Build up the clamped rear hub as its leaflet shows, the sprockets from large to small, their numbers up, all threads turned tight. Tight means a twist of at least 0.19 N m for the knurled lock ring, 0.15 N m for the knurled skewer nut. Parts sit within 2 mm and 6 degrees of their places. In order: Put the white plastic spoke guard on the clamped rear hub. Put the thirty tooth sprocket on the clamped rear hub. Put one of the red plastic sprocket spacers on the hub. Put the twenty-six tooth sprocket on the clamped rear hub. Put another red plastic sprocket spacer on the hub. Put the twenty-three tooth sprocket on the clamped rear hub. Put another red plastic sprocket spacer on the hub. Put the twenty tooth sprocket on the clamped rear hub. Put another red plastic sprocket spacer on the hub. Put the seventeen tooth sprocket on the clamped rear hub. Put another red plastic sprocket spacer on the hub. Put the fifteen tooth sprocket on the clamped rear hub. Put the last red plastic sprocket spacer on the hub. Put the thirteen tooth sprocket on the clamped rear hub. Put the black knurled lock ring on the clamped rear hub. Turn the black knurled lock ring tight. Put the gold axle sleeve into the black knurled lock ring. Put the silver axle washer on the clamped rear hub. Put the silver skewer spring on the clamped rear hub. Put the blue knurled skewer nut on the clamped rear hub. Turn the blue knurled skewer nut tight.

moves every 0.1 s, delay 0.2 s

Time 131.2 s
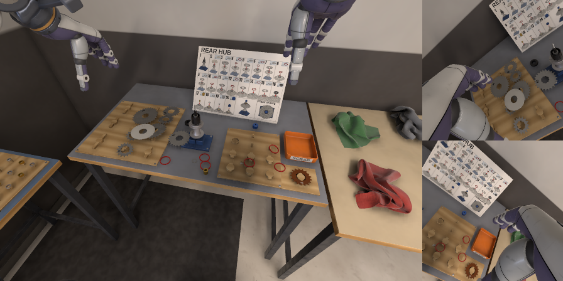C545 R537539342500600500524500597096t515488623i521606624m504606625r487607622l472604602e603514280 L431556366500600500476500403096t515512623i521394624m504394625r487393622l472396602e375557299 E513545

hold
B503500505
B510500518
B519500536
B527500553
B533499563
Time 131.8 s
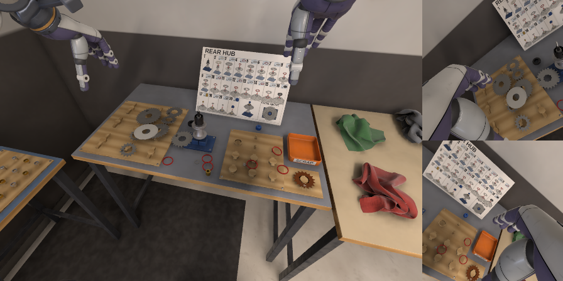C544 R537539342500600500524500597096t515488623i521606624m504606625r487607622l472604602e603514279 L431555366500600500476500403096t515512623i521394624m504394625r487393622l472396602e376558301 E513545

B535497567
B534496565
B530495558
B523495545
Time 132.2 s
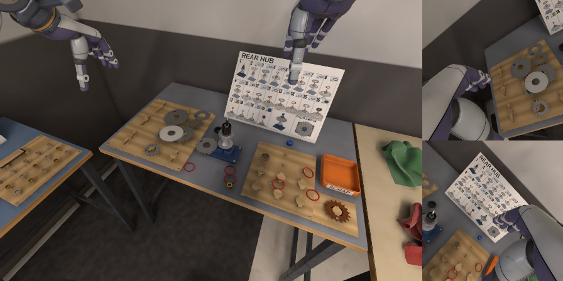C545 R537540342500600500524500597096t515488623i521606624m504606625r487607622l472604602e604514275 L431556366500600500476500403096t515512623i521394624m504394625r487393622l472396602e377557300 E513545

B514497529
hold
hold
hold
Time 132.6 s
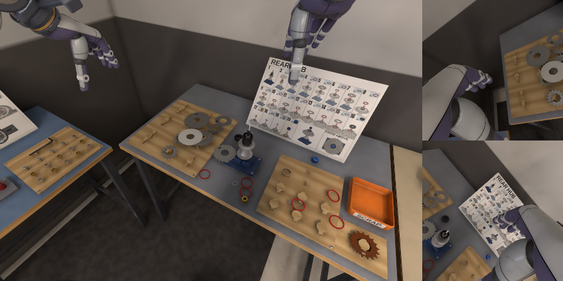C545 R537540342500600499524501597096t515488623i521606624m504606625r487607622l472604602e603514279 L431556366500600500476500403096t515512623i521394624m504394625r487393622l472396602e375557298 E513545

hold
hold
hold
hold
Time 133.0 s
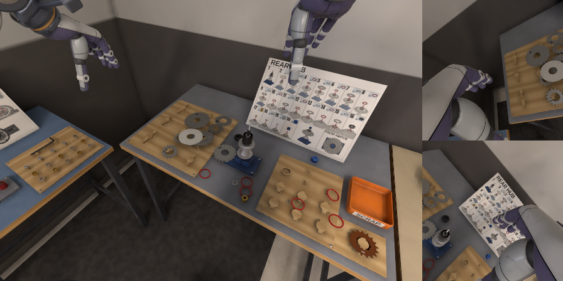C545 R537539342500600500524500597096t515488623i521606624m504606625r487607622l472604602e603514281 L431556366500600500476500403096t515512623i521394624m504394625r487393622l472396602e375557300 E513545

hold
hold
Lm500503500
Li498500500m500520498r500513502l500503502
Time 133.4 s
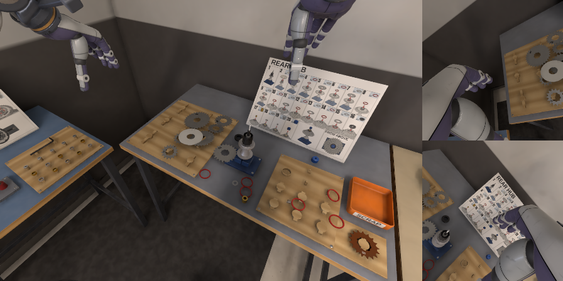C545 R537539342500600500524500597096t515488623i521606624m504606625r487607622l472604602e603514280 L431556366500600500476500403096t515512623i521394624m504394625r487393622l472396602e375557299 E513545

Li496500500m500547483r500540494l502524507
Li495500500m502555459r502561468l506556494
Lm502539454r503551450l507561465
Li498500500m502515468r502525457l504537454
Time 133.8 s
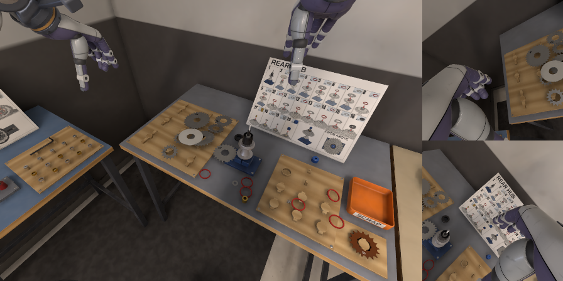C545 R537540342500600500524500597096t515488623i521606624m504606625r487607622l472604602e603514280 L431556366500600500476500403085t515512623i518395624m504430616r487423620l473411608e375557299 E513545

Lr501505478l501509465
Lm500501496l500500488
L500501501t500498501i500502501r500499494l501499495
R510510496500496500500 L507513505500502500500t500488501i500511501m500500499
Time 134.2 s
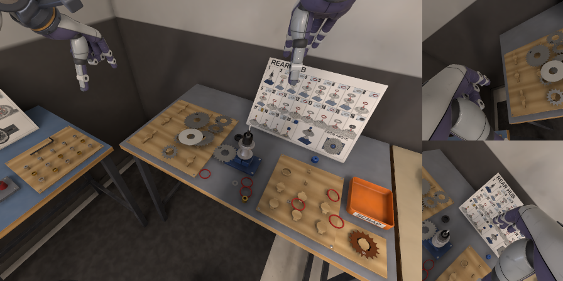C545 R537539342500600500524500597096t515488623i521606624m504606625r487607622l472604602e603514280 L431556366500600500476500403072t515512623i516395624m506456576r490461572l478462565e375557299 E513545

R523524491500491500500 L516531511499504500500
R534535488500487500500 L524544515499505500500t500487501i500513497
R537538487500486500500 L527546517499505500500i500513488
R536538487500486500500 L527547517499505500500t500497498i500514483
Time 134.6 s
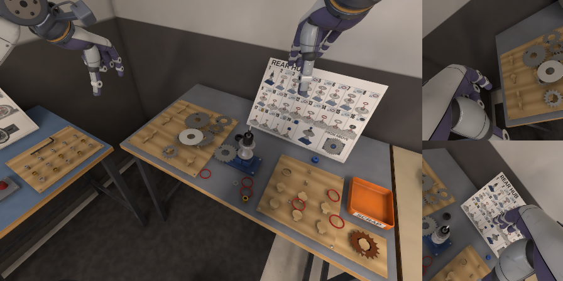C545 R543545340500600500516500599096t515488623i521606624m504606625r487607622l472604602e609518278 L435564369500600499472499404055t515501626i516406625m506457574r490460566l479461560e376559300 E513545

R534536486500487500500 L524546517500505500500t500494493i501511486
R534535486500487500500e532529462 L523546517500506500500t500490485i500503493
R534536486500486500500e529528459 L524547517500506500500t500490484i500503499
R526527490500490500500e520521469 L526547517499505500500t500490488i500503500
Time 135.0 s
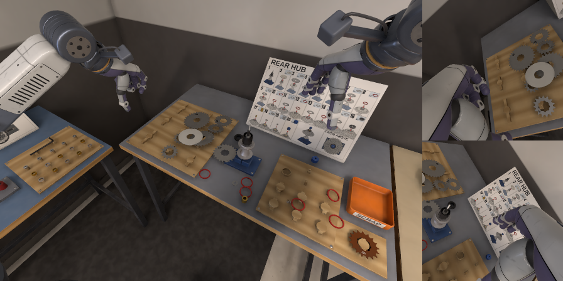C545 R557560334500600500497500600096t515488623i521606624m504606625r487607622l472604602e623532266 L445582375500600498466498406038t516492621i516423608m506456574r490460566l479461560e379566303 E513545

R513514495e509510485 L526547516499505500500t500498502i501505499l500500499
R502502500 L524547517500506500500t500502502i500501500l500500499
L523547517500506500500t500496497i500503499
L524547517500505500500t501485492i502511497m500500498r500500498l500500498
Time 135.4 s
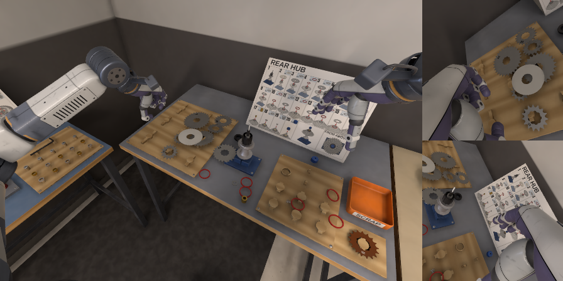C545 R565570331500600501486500599096t515488623i521606624m504606625r487607622l472604602e631540254 L456601382499600497458497409026t516483611i517427607m506456574r490460566l479461559e385575308 E513545

L526546517500505500500t502477490i503519492m500500497r500500497l501500497
L526547516499505500500t500502500i499496502m500500501r500500501l500500501
L525546517499505500500i498489504m500500502l500500502e525516511
L517534512500504500500r500500502l500500502
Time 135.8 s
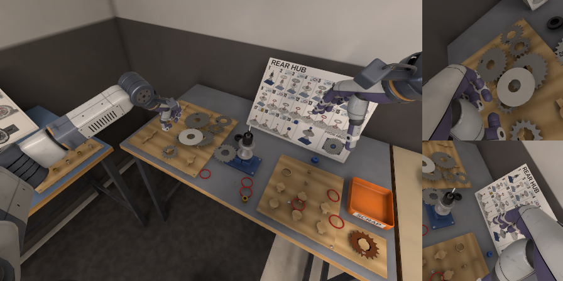C545 R565569331500600500486500599096t515488623i521606624m504606625r487607622l472604602e631540254 L466620388499600496451496413004t517467603i519440602m506457572r490460564l479461557e395583312 E513545

L508515506t500505501
hold
hold
hold
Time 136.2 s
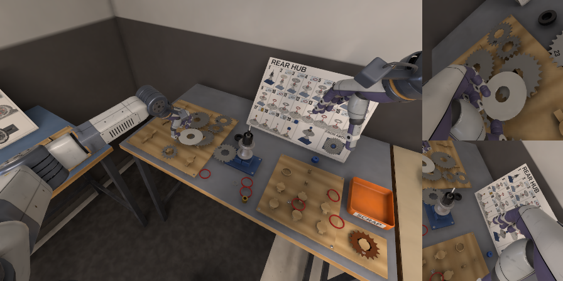C545 R565569331500600500486500599096t515488623i521606624m504606625r487607622l472604602e631540254 L472631392499600495447495415023t516480607i516427608m506457574r490460566l479461559e402588315 E513545

hold
L501515503
L503529505
L504533505
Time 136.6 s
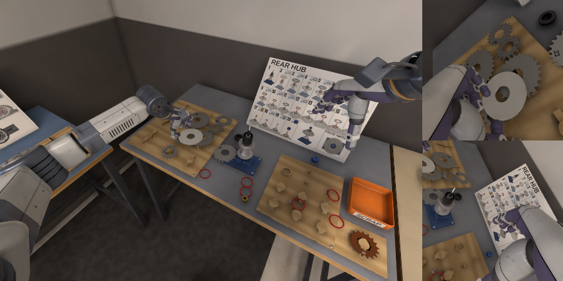C545 R565569331500600500486500599096t515488623i521606624m504606625r487607622l472604602e631540254 L472631392499600496447496415023t516480607i516426608m506457574r490460566l479461559e402588315 E513545

L504525504
L502518502
L501513500
L499508500
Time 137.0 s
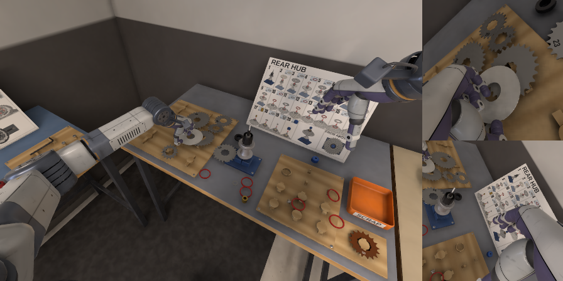C545 R565569331500600500486500599096t515488623i521606624m504606625r487607622l472604602e631540254 L473643394499600495448495415023t516480607i516426608m506456574r490460566l479461559e405592314 E513545

L499506500
hold
hold
hold
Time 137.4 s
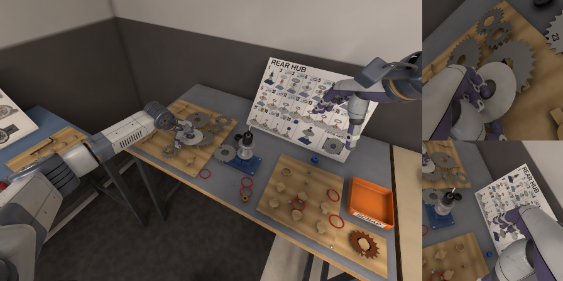C545 R565569331500600500486500599096t515488623i521606624m504606625r487607622l472604602e631540254 L473646394499600495447495415023t516480607i516426608m506456574r490460566l479461559e406593314 E513545

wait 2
Lt501495500i501505500
hold
Li501505500
L500501500t500498500i500505500
Lt500498500i499500500
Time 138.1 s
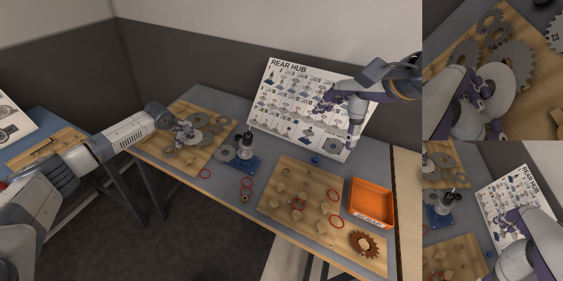C545 R565569331500600500486500599096t515488623i521606624m504606625r487607622l472604602e631540254 L473646394499600496447496415018t517477607i517430608m506456574r490460566l479461559e406593314 E513545

Lt499501499i500502499
L500500500t500496498i501505498m500500498r500499498l500500498
Lt501492497i502510496m500500497r500500497l501500497
Lt501490497m500500497r500500497
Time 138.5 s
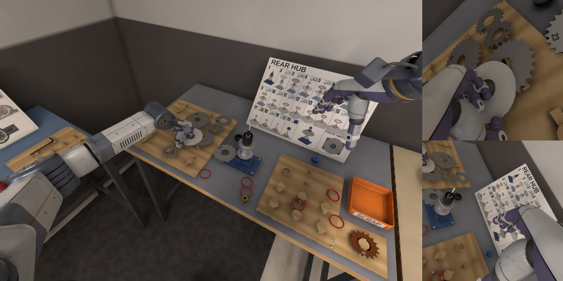C545 R565569331500600500486500599096t515488623i521606624m504606625r487607622l472604602e631540254 L473646394499600496448496415016t517475607i517432608m506456574r490460566l479461559e406594314 E513545

Lt501488496i502511496m500500497r500500497l501499497
Lm500500497r500500497
Lt501488495m500500497r500500497l500500498
Lm500500497r500500497l500500498
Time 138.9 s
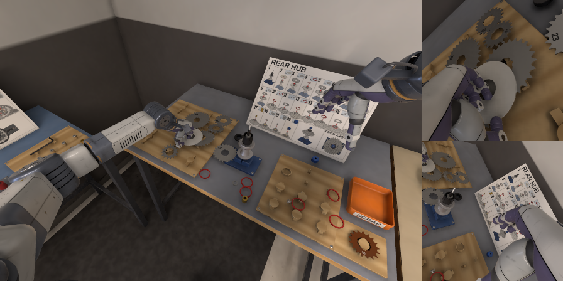C545 R565569331500600500486500599096t515488623i521606624m504606625r487607622l472604602e631540254 L473646394499600496448496415015t517475607i518434607m506456571r490460563l479460556e406594314 E513545

hold
Lm500500497r500499497l500499498
hold
Lm500500497l500499498
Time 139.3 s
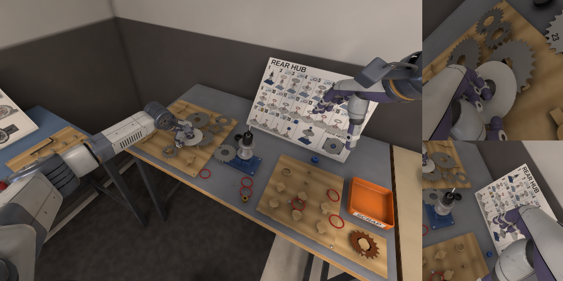C545 R565569331500600500486500599096t515488623i521606624m504606625r487607622l472604602e631540254 L473646394499600496447496415015t517475607i518434607m506456567r490460559l479460554e406594314 E513545

L500500500
L500498500m500499498r500499499l500499499
L500496500
L500491500
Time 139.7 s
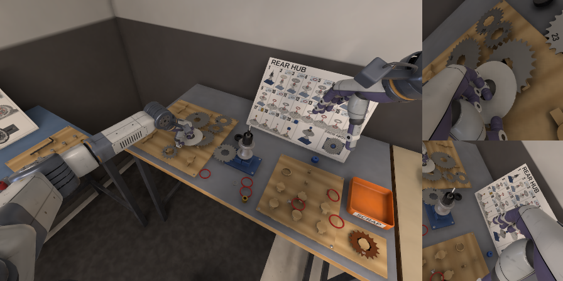C545 R565569331500600500486500599096t515488623i521606624m504606625r487607622l472604602e631540254 L473646394499600496447496415015t517475607i518434607m506456564r490459557l478459551e406594314 E513545

L500486500r499498499
L500481500
L500481500
L500486500
